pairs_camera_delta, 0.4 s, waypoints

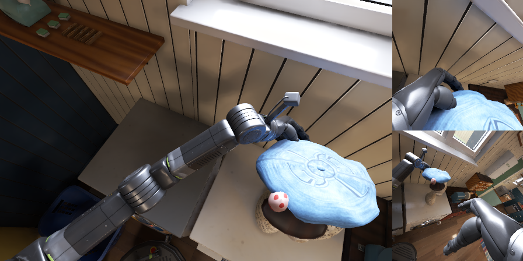R -56 280 73, 2 47 88, 95 -29 13, 96, tips 15 -12 123, 21 106 124, 4 106 125, -13 107 122, -28 104 102. L 300 38 529, 77 62 16, -30 58 -76, 7, tips 14 -32 125, 24 -53 125, 7 -57 126, -10 -42 59, -22 -40 53. Camera 1803, -2 -47 -88

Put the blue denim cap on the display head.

R: position x=+0 y=+0 z=+0 rotation rx=+0.0 ry=+0.1 rz=+0.0 | L: position x=+36 y=+22 z=-21 rotation rx=+1.0 ry=-1.9 rz=-2.4 grip=-7 thumb thumb_x=+4 thumb_y=-7 thumb_z=-2 index index_x=+0 index_y=+1 index_z=-1 middle middle_x=+0 middle_y=+5 middle_z=-2 ring ring_x=+0 ring_y=+0 ring_z=+0 little little_x=+0 little_y=+0 little_z=+0
